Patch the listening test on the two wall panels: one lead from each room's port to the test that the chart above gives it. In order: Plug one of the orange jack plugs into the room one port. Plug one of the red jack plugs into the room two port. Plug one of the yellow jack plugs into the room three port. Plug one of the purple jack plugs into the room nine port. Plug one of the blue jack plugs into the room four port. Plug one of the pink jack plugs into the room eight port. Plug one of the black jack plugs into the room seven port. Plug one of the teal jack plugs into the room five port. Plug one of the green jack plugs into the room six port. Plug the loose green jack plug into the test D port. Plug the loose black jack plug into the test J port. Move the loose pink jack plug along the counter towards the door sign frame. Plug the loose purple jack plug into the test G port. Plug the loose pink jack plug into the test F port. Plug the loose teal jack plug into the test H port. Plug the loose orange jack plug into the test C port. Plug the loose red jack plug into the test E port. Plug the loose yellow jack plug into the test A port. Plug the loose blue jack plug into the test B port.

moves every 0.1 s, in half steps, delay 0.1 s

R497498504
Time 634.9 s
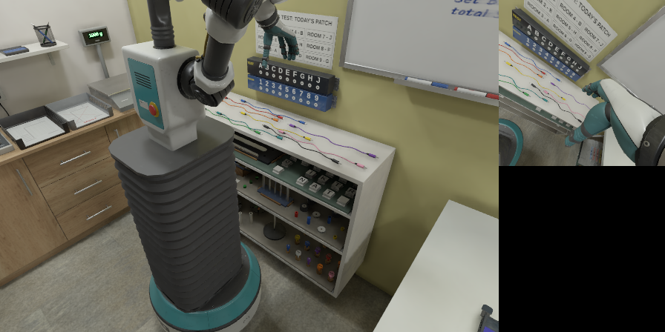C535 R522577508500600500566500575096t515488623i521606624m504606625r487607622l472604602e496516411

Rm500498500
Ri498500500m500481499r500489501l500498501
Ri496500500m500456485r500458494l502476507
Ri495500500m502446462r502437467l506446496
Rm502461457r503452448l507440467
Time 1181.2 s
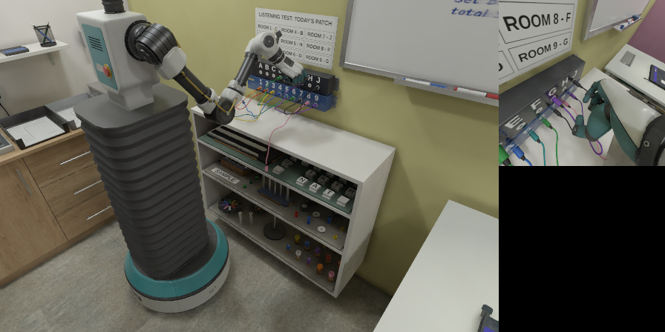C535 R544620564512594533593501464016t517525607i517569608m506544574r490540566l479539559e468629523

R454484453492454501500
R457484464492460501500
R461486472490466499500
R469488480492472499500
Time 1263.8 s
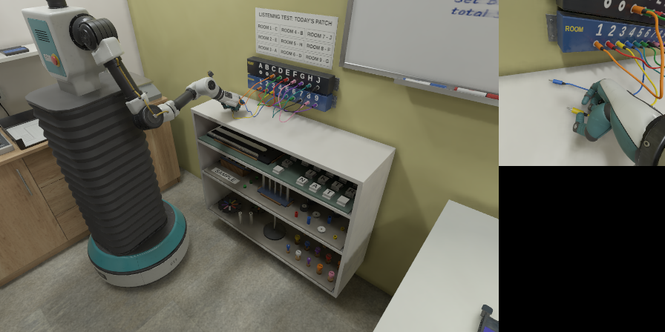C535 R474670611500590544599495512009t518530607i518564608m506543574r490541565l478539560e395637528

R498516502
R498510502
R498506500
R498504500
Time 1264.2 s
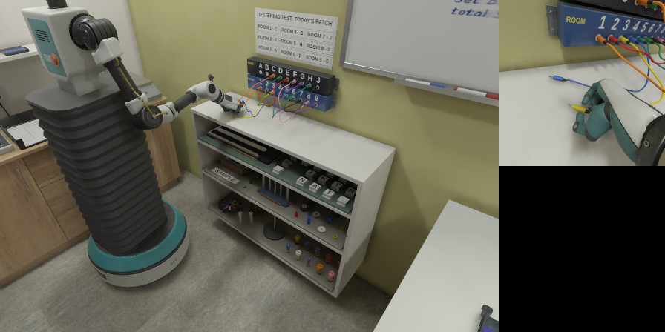C535 R474673612500590544599494512008t518530606i518564608m506543574r490541565l478539560e394637529

Rt499500500
Rt499504500i501495500
hold
Ri500495500
Rt499502501i500495500
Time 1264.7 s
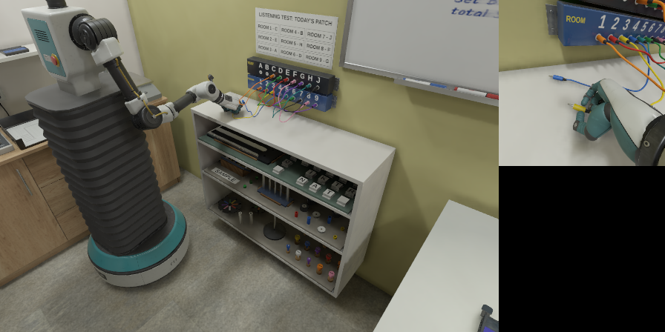C535 R474673611500590544599494512004t518533606i518560608m506543574r490541565l478539560e394637529

Ri500494500
Rt499499499i500498498
Rt500503498i501495496m500500498r500500498l500501498
Rt500507496i502493494m500500497r500500497l501500497
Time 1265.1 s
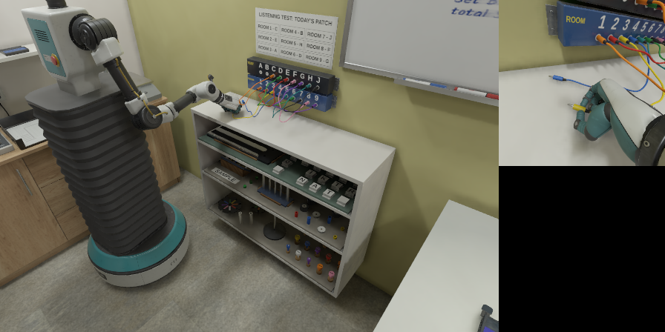C535 R474673611500590544599494512001t518534606i518557609m506543574r490541565l478539560e394637529

Rm500500497l501501497
Rt500508497i501492497m500500497r500500497l501501497
Rm500500497r500500497
Rt500508497m500500497l500500498
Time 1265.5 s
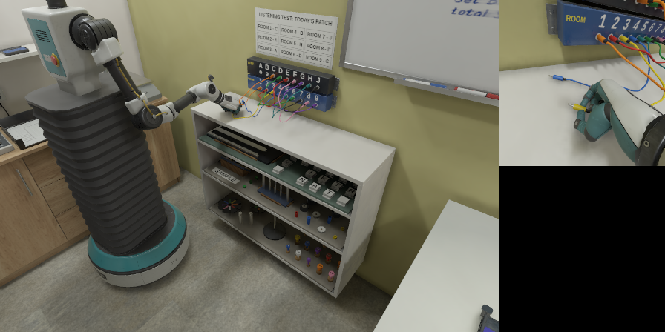C535 R474673611500590544599494512000t519535605i519556607m506544570r490541562l479540556e394637529

Ri502492496m500500497r500500497l500500498
R498498502t500511495i502490494m500500497l500500498
R497482506t501517491i503484490m500500497l500501498
R494460511502504500500t502518489i504483488r499501498
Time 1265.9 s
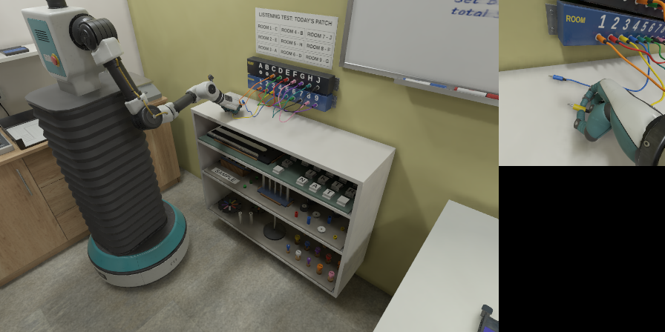C535 R474673611500590544599494512000t518535605i519556608m507544566r491541559l479540553e394637529

R491436525504512501500t502515491i503485491m500501498l500501498
R489422537506520503500t501511494i502489494m500501498r500501498
R498404540506526503500t501509496i502491496r500501499l500501499
R513392536504530503500m500501499
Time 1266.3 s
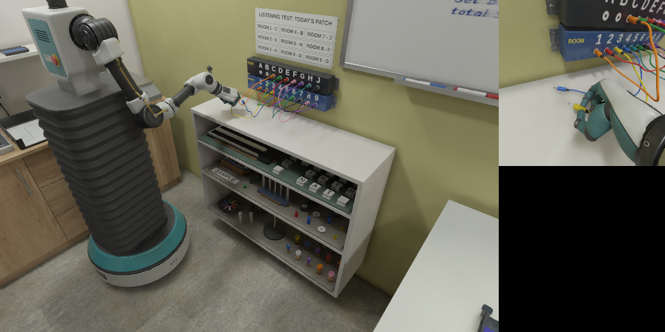C535 R473662616503589546600495503000t518535606i519556608m507545563r490542556l478541551e393638535

R527384526504534501500t501511494i502489494r500501499
R535386513504536501500t501510495i501490494
R543392498502540502500t501509495
R551402485500542502500i501491494
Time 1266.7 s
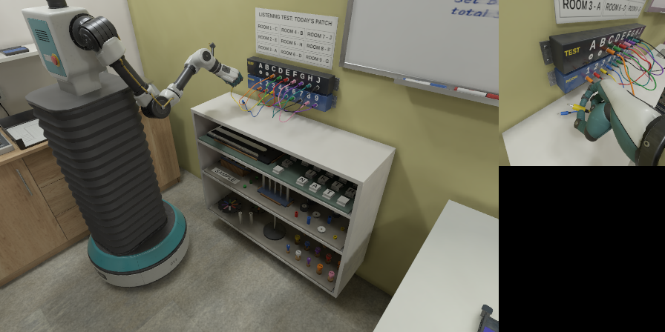C535 R478638622514587548598496478000t518535606i520556609m507545562r490543555l478542551e399635552

R559428470495542503500t501510494i501490494
R560458458493540505500t501510495i501491495
R554488457493536505500t501509495
R548504462495530505500
